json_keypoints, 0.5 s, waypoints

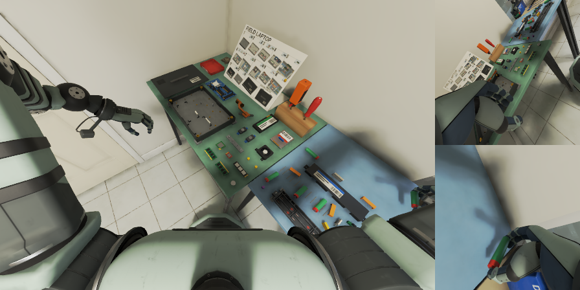R 226 -723 58, -10 -8 -99, 79 -62 -3, 55, tips 12 5 105, 20 77 105, 5 68 105, -8 34 48. L 445 274 180, 0 0 -100, -34 94 0, 30, tips 12 -18 104, 18 -61 105, 3 -61 105, -10 -61 102. Base. Head 0 58. Camera 122 -1 607, 53 0 -85, 0 -100 0
{"right": {"points": [237.2, -713.6, 177.2, 195.9, -699.7, 59.2, 255.3, -746.3, 57.1], "thumb": [12.3, 4.5, 104.6], "index": [20.3, 77.0, 105.1], "middle": [5.1, 68.2, 105.0], "ring": [-8.2, 33.8, 48.4]}, "left": {"points": [444.2, 273.9, 299.5, 436.1, 297.1, 179.4, 453.3, 250.0, 179.6], "thumb": [12.0, -18.0, 104.3], "index": [18.1, -60.5, 105.3], "middle": [3.5, -60.8, 105.0], "ring": [-10.5, -61.3, 102.2]}, "base": [0.0, 0.0, 0.000], "head": [-0.001, 1.014]}

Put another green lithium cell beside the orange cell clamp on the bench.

{"right": {"points": [161.8, -626.3, 175.3, 132.2, -623.7, 55.2, 192.5, -629.7, 55.4], "thumb": [13.3, 14.8, 104.6], "index": [19.4, 67.9, 105.4], "middle": [5.1, 66.2, 105.0], "ring": [-8.2, 34.6, 47.9]}, "left": {"points": [444.4, 274.5, 299.4, 436.3, 297.6, 179.2, 453.8, 249.9, 179.6], "thumb": [12.1, -17.8, 104.3], "middle": [2.8, -60.5, 105.0], "ring": [-10.5, -61.1, 102.2]}, "base": [0.0, -0.1, 0.000]}
